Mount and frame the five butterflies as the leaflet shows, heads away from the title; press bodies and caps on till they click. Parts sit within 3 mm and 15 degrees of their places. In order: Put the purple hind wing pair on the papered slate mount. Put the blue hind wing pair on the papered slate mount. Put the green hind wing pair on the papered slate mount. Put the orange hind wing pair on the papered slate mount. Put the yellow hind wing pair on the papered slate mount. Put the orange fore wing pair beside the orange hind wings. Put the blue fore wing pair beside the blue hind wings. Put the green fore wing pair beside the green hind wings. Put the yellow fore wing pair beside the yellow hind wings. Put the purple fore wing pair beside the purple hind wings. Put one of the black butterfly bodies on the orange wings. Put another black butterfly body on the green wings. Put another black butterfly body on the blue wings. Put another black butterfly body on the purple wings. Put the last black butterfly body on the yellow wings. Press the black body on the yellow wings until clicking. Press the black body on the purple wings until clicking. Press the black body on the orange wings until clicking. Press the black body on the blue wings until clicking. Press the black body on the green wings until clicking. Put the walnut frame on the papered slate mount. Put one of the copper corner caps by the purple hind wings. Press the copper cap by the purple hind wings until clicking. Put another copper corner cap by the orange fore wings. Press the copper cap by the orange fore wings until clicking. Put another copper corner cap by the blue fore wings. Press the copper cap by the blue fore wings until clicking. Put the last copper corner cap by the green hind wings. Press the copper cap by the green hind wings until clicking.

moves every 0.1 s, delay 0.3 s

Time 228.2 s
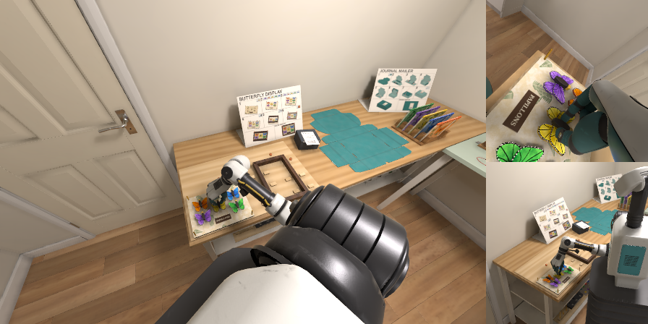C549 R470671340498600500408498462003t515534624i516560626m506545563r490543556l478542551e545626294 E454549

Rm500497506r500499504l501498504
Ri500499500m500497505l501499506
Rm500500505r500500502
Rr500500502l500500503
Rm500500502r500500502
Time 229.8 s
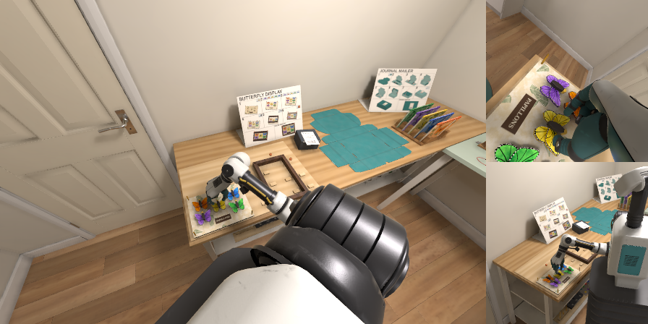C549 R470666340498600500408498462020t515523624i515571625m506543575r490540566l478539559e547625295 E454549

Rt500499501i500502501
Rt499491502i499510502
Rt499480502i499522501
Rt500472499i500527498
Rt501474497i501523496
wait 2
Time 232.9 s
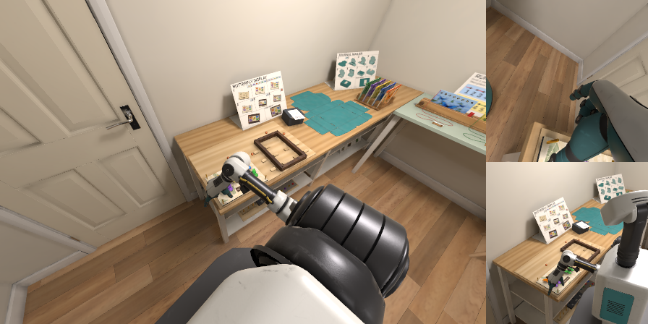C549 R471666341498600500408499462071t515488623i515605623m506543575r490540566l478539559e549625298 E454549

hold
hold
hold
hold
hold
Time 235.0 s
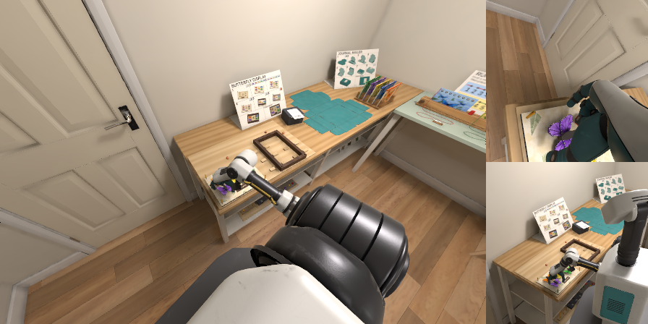C549 R475667356501600500402501519049t516502624i515588624m506543575r490540566l478539559e552623296 E454549

R513499526501527501500t499504492i500496492
R514499526502527501500t500505491i501496493
R515500526502527501500t501505492i501495496
R512500521502522501500t501505494i501495499
R509499516502517501500t501504497i501495500
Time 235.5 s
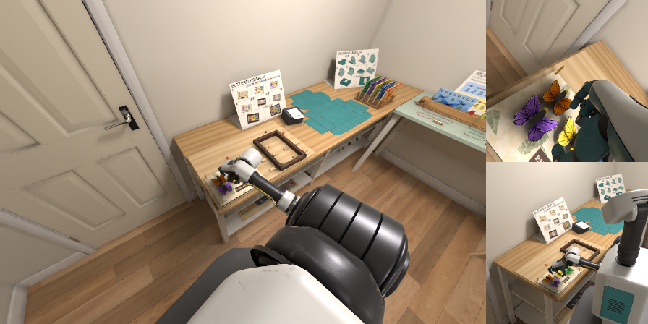C549 R482667371499600500422500563036t515510614i515580610m506543575r490540566l478539559e554622296 E454549

R504499508501509501500t501505498i501495500
Rt501505499i501495500
Rt500505500i500495500
Rt500504500i500495500
Ri500495500
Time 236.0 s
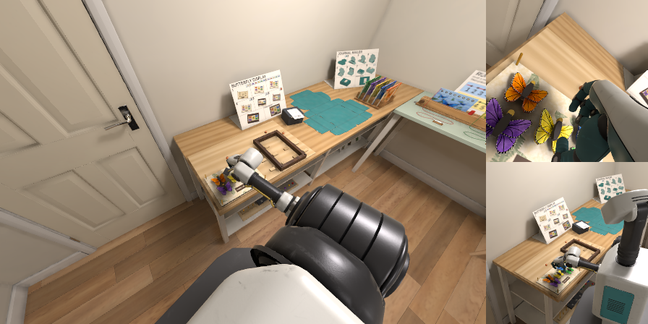C549 R487667379497600502444497583025t516518607i517572608m506543575r490540566l478539559e553623296 E454549

Rt501502500i501495500
Rt501503500i501495500
Rt501504500i501495500
Rt500504500i500495500
Rt500504500i500495500
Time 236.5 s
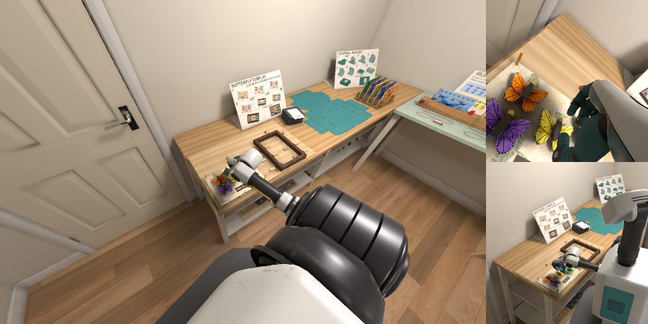C549 R487667379498600503444497583016t517523606i518565608m506543575r490540566l478539559e552623296 E454549

Rt500504500i500495500
Rt500504500i500495500
Rt500504500i500495500
Rt500504500i500495500
Rt500504500i500496500
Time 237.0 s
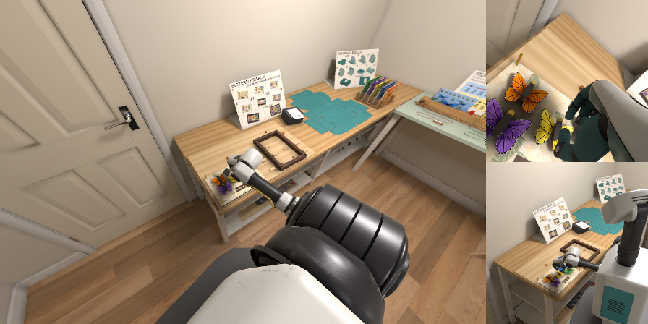C549 R487667379498600503444497583006t517530607i518557608m506543575r490540566l478539559e552623296 E454549

Rt500504500
R501501500500501499500t500504500
R503507500t500504499i500499499
R503512499t500505499
R502511499t500505500
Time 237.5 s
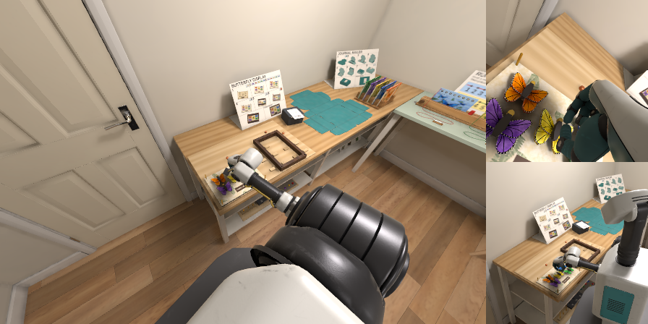C549 R487667379498600503444497583000t517536607i519552608m506543574r490540566l478539559e552623296 E454549

R501508499
R500505499t500501499i500498499m500500499
R499505499t501501498i501496498m500500497r500500498l500500498
R499505499r500500497
R499506499500501500500t502508496i502492496m500500497l501501498
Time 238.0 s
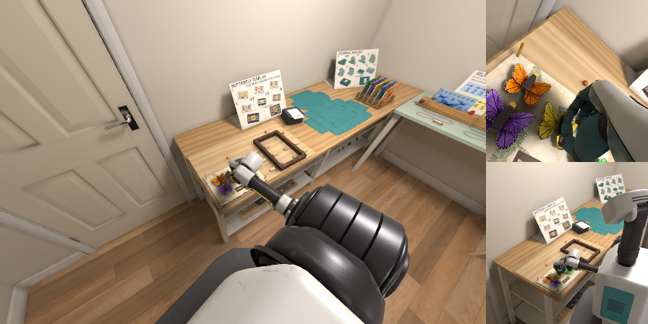C549 R488673379498600503445497583000t517540607i519552608m507543575r490540566l478539559e552624295 E454549

R500509499t503515491i503486491m500500497r500500497l501501498
R500510499t504520487i504483487m500500497r500500497l501501498
R500511499m500500497l500500498
R500511498i504483488m500500497r500500497l500500498
Rm500500497l500500498
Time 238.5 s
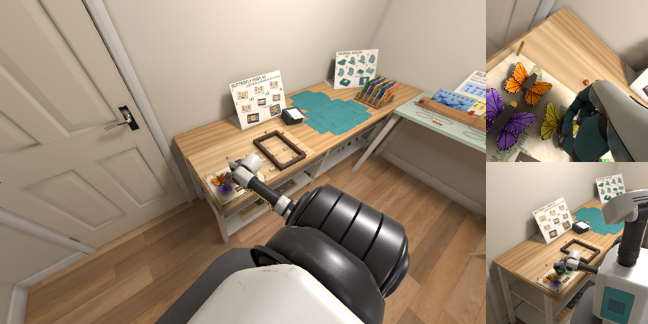C549 R488674380498600504445496583000t517540605i520550606m507544570r490541562l479540556e550624295 E454549

Rm500500497r500501497l500501498
Rm500500497l500501498
Rl500501498
Rm500501498r499501498
R501508498l500501499
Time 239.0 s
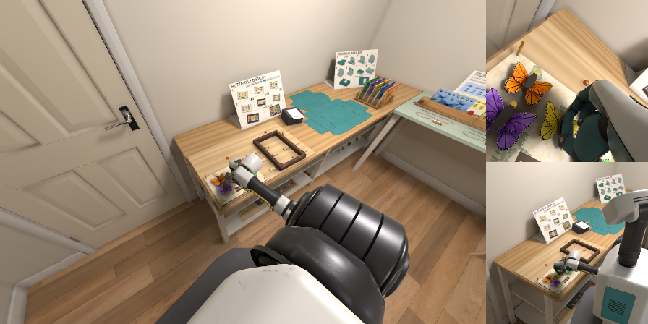C549 R487674381498600504445495583000t517540605i520550606m507544565r490541558l479541553e550625295 E454549

R501504498r499501499
R500499498r500501499
R500495498
R498490496i504483487
R494485493t504520486
R488484485500499499500
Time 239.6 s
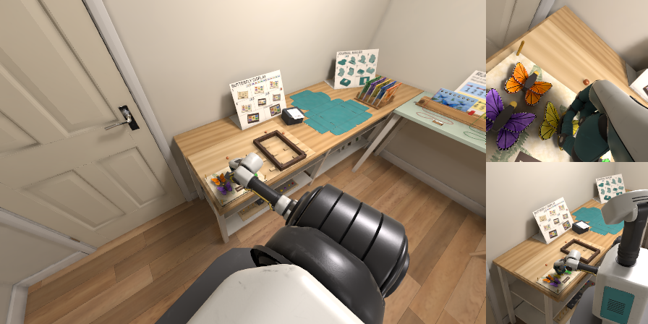C549 R488674380498600503445497584000t517540606i519550607m507545563r490542556l478542551e551624294 E454549

R482486476499499499500
R479492469
R479500467500500500500
R483508473t504519487i504483487m500501499r500501499l500500499
R488512481501500501500t503514491i503488491m500501497r500501498l500501498
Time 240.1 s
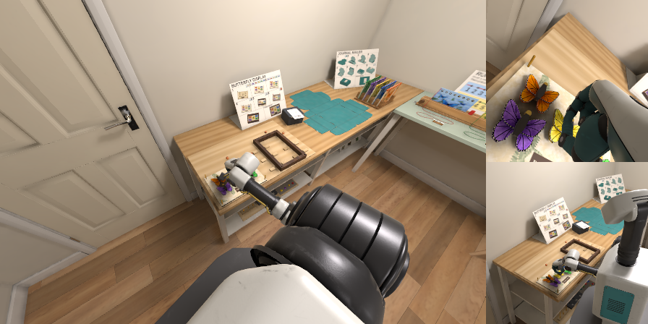C549 R483668372499600502445498583000t517540606i519550607m507545563r490543556l478542551e549626291 E454549

R493511490t502509494i502492494r500501498
R498507496t501504497i501497497m500501497r500501498l500501498
R499504499t500500499i500501500m500501499l500500499
R500503499m500499503r500499502l501499502
R499504499m500498506r500499504l501498504
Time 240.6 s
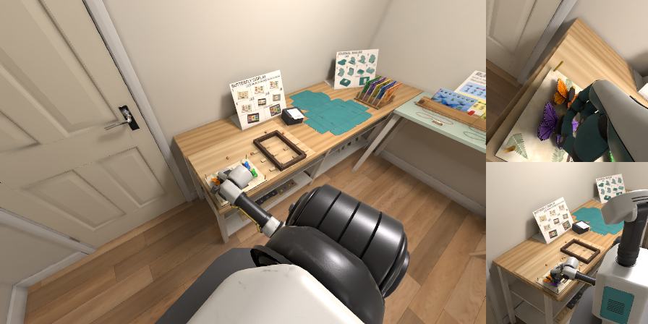C549 R477672362498600503445496583000t517540606i519550607m507546560r490544554l478543549e541631279 E454549

R499505500m500498506r500498505l501498505
R499507499t501507496i501494496m500499505r500499504
R500509499t503514492i503488492
R500510499t504519488i504483488m500500499r499500500l501500500
R500510499t504519489r499501498l500501498
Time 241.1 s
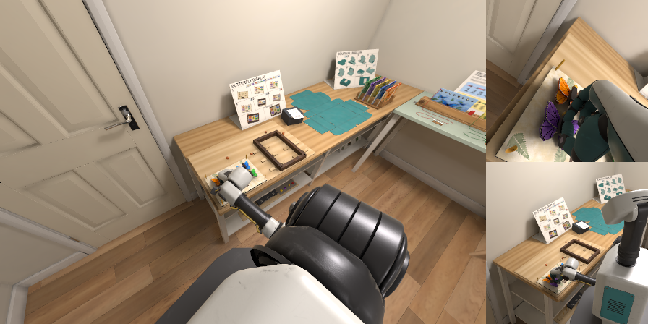C549 R476674363498600503445496583000t517540605i519551606m507544565r490542558l478541553e541631279 E454549

R500510499m500500497
Rm500501498r500501498
Rl500500499
Rt504520489i504483489m500501499r500501499
hold
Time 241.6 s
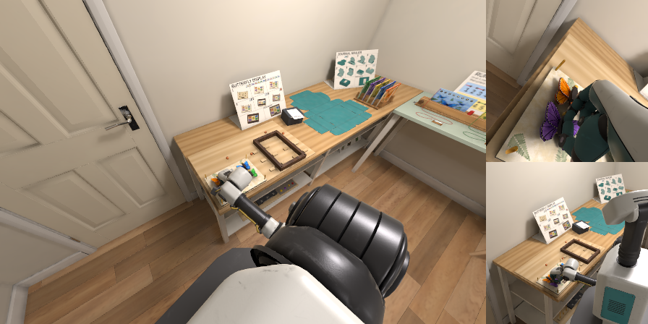C549 R476674364497600504445495583000t517540604i520550605m507544564r490543557l478542552e540631280 E454549

R501509498
R501505498r500500499
R501501499t504520488
R500497499
R499492500
R496486504i504482486
R491485512500501499500t504519486
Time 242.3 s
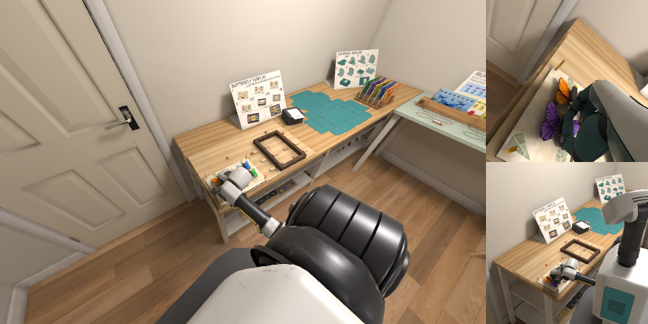C549 R476674363498600503445496583000t516541606i519550607m507545563r490543556l478542551e541631279 E454549

R482488524
R478496530499500499500
R481505527500500500500
R488510517
R494508507501500501500t503517489i503485489m500501498r500501498l500501498
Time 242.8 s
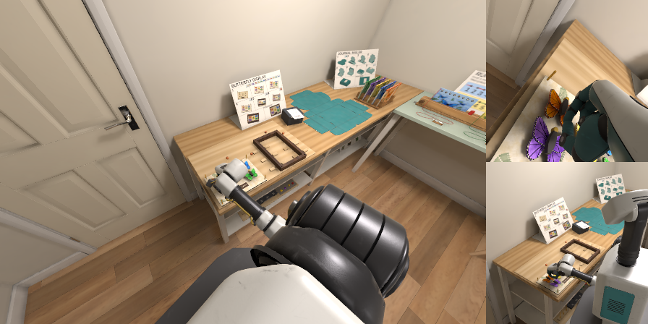C549 R472669370499600503445497584000t517541606i520550607m507545563r490543556l478542551e536631284 E454549

R499504501t503511492i503489492m500501497
R500502498t502506495i501494495r500501498
R500503498t501501498i501499498m500501498r500501498l500501498
R499504499t501500499i501501500m500499501r500500501l501500501
R500505500t501502499i500499500m500498504r500499503l501499503
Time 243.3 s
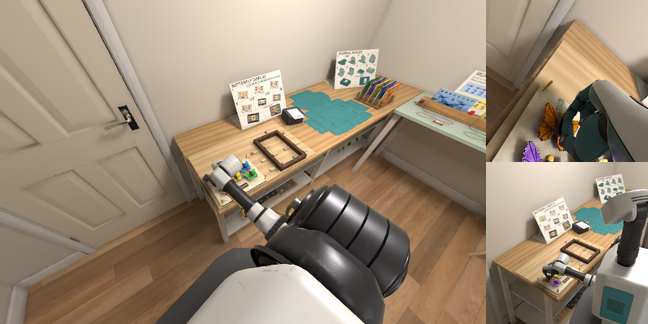C549 R468673376498600503445497584000t516541606i519550607m507546561r490544554l477543549e529630290 E454549

R500508499t502510495i501491495m499498506r500498505l501498505
R500510499t504517489i503485489m499499504r500499503l501499503
R501511499t504519488i504483488m500500501r499500500l501500500
R501510499i504484489m500501498
Rr500501498
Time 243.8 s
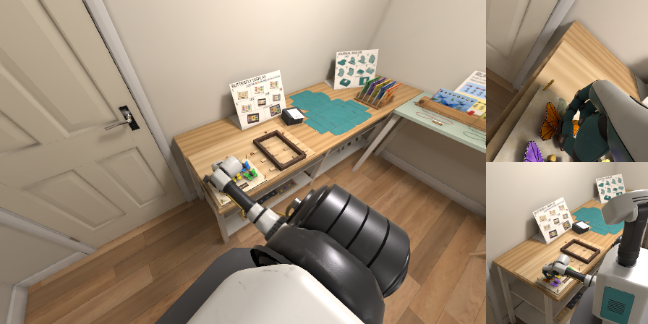C549 R467674376498600504445496583000t517540605i520550606m506544565r490542558l478541552e528630290 E454549

Rt504520489i504483489l500500499
Rm500500499
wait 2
R501508499i504483488
R501504499
R501499499t504520488
R501495499
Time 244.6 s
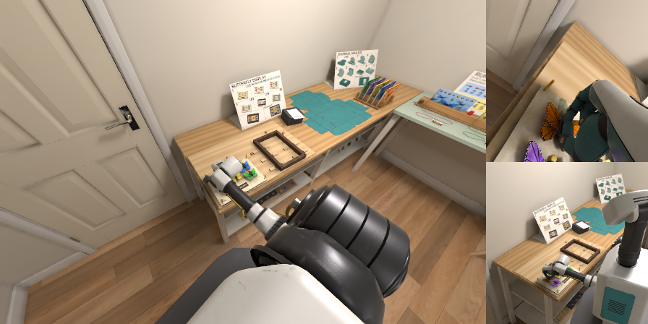C549 R467674377497600504445495583000t516540605i520550606m506545563r490543556l478542551e528630291 E454549

R504489502
R508484506t504519486
R519484513499500499500t504518487i504483487
R531487522
R539492527499500499500
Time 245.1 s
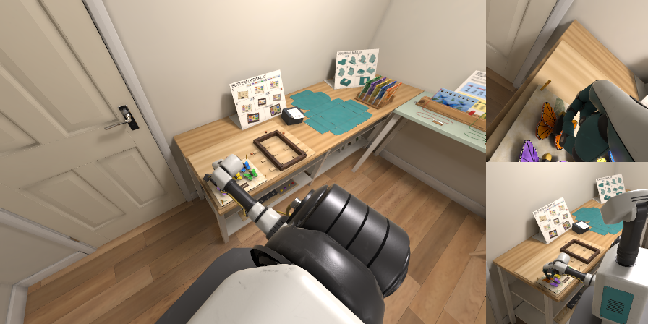C549 R469671376498600503445497584000t516541606i519550608m506545563r490543556l478542551e530630290 E454549

R542497528
R542501527t504518488i504484488
R541502526501500500500t503513491i503488491m500501498r500501498l500501498
R535506520t503508494i502492494m500501497
R525509513501500501500t502504497i501497497r500501498
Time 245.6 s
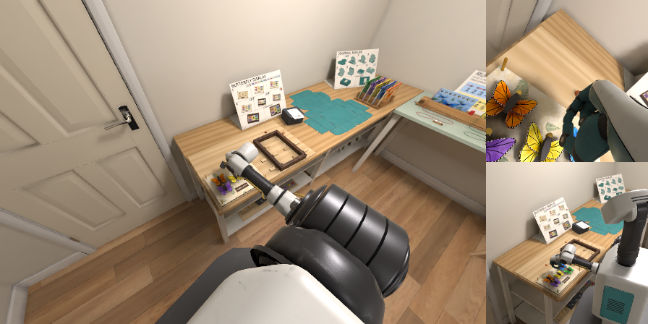C549 R486668388499600501445499584000t516541606i519550608m506545563r490543556l478542551e544623301 E454549

R513509507501500501500t502500499i501500500
R505506502t501500499i500501500m500499503r500499502l501499502
R500504499t501500499m500498505r500498503l501499503
R499503499i500500499m500498506r500498504l501498504
R499504499m500499504r500499503l501499503
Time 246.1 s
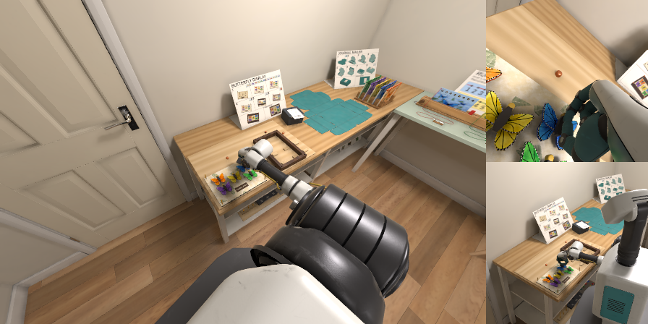C549 R499672397498600502445497583000t517540606i520551607m506546560r490544554l478543549e555616307 E454549

R499505499m500500503r500499503l500499502
R500507498t501507497i501494497m500500502l500500502
R500509498t503514492i503487492m500500501l500500501
R500510498t504519488i504483488m500500498r499501498l500501499
R500510499i503483488l500501498
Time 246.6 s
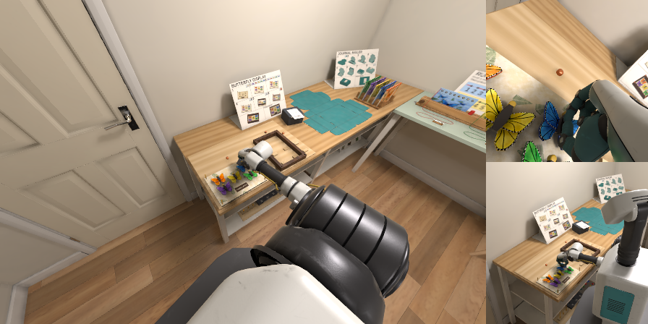C549 R499674397498600503445496583000t517540604i520552606m506544567r490541560l478540554e554617307 E454549

R501510499t504519489i504484489m500500497r500501497
Rm500501498r500501498l500501498
Ri504483489m500501498r500501498
hold
hold
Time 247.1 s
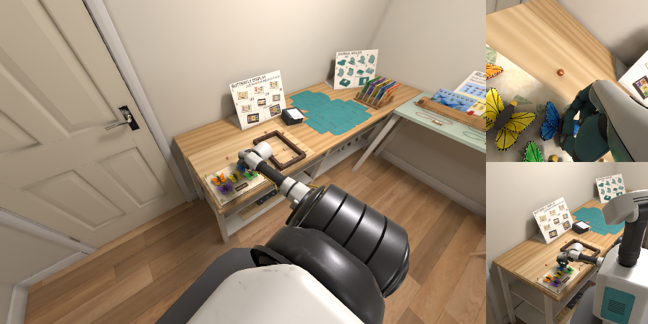C549 R499674398498600504445495583000t516541604i520551605m506544564r490542557l478542552e553617308 E454549

R501506498m500500499
R501502498
R501498499t504520488
R501493498i504483488
R503488495
R505484489500500499500i504482486
R513486478499500499500
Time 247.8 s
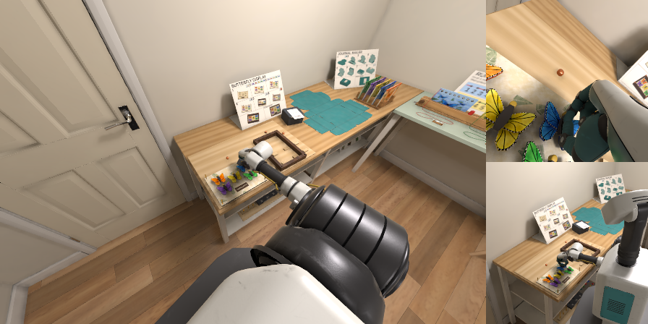C549 R499674397498600503445497583000t516541605i520550607m506545563r490543556l478542551e554617307 E454549

R520491468
R519502469500500500500
R513510478501500501500
R506511489t504518486i504483486
R500507497t503514490i503487490m500501498r500501498l500501498
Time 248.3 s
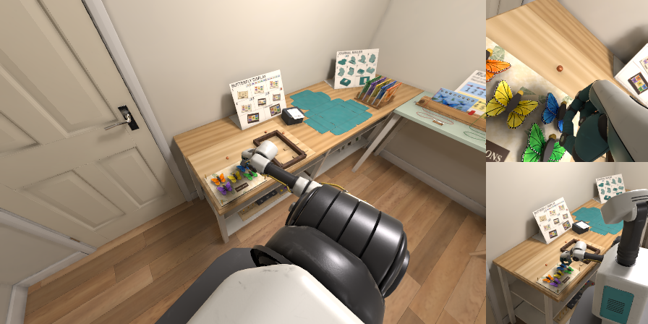C549 R505669389500600502445498584000t516542606i520550607m506545563r490543556l478542551e567611304 E454549

R498504500t503510493i503491493m500501497
R499503500t502505496i502495496r500501498
R500503500t501499498i501500499m500501498r500501498l500501498
R499505499t502503498i501497498m500499503r500500501l501499501
R499507499t502511493i500491494m500499505r500499503l501498503
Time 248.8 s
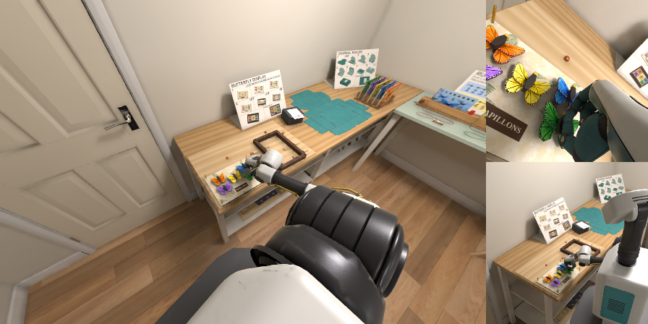C549 R508673383499600503445497584000t516541606i519551607m506546561r490544555l478543550e572610300 E454549

R500509499t504518489i502485490
R501510499t504519489i503484489m500500501
R501510500
Rt505519489r500500499l500500499
hold
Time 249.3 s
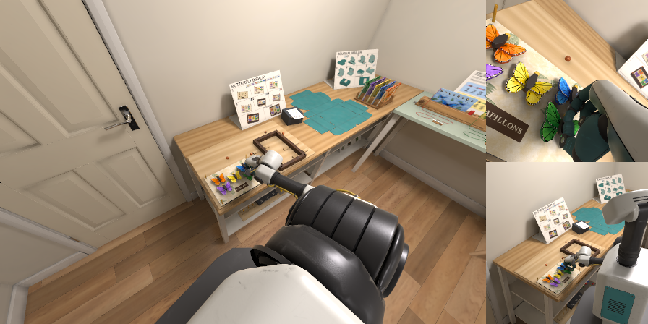C549 R508674384498600504445496583000t515541604i520550606m507545564r490543557l478542551e570611300 E454549

Rt505520489i504483489
R502510499m500500499
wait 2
R502507499i504483488
R502503499
R501498499
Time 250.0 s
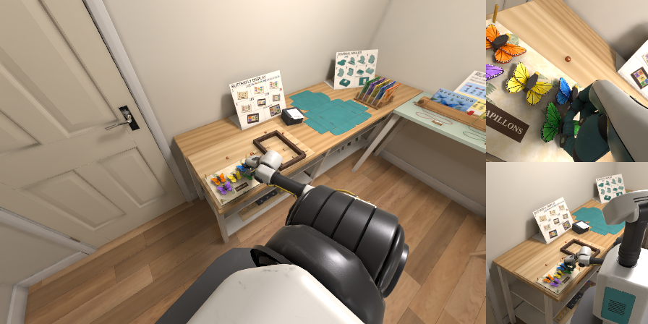C549 R508674385498600504445496583000t515540605i520550606m507545563r490543556l478541551e570611301 E454549

R501493499t505520487
R500488499500500500500
R499483499t505518487i504483487
R499477499i504484487
R499475499m500500501
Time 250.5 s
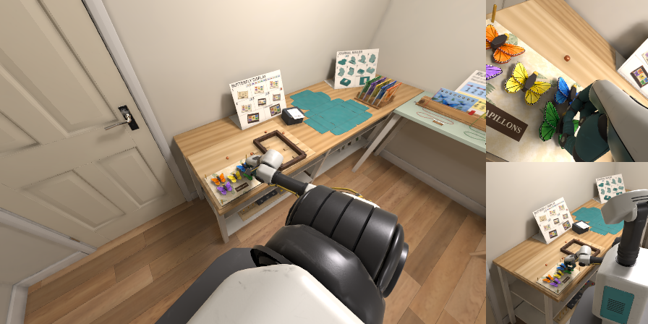C549 R508673383498600503445497584000t515542606i519550607m507545562r490543556l478541551e572610300 E454549

R499482500i504483487
hold
Rt505517489i504485489m500500499r499501499l500501499
R499499499t504512492i503489492m500501497r499501498l500501498
Rt503507495i502493495
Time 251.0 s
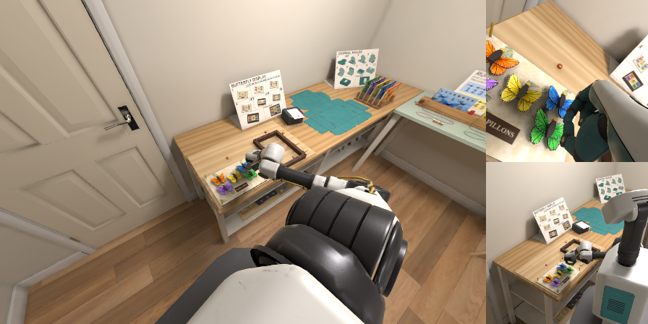C549 R508664384498600503445496584000t515541606i519550607m507545563r490543556l478541551e577601304 E454549

Rt503502498i501498498m500501497r500501498l500501498
Rt502500499i501500499m499500500r500501500l501500500
Rt502499500i500503502m500499501l500500501
Rt501490509i498513512m500494510r500500501
Rt499474518i499534520m499503539r500499501l500499501
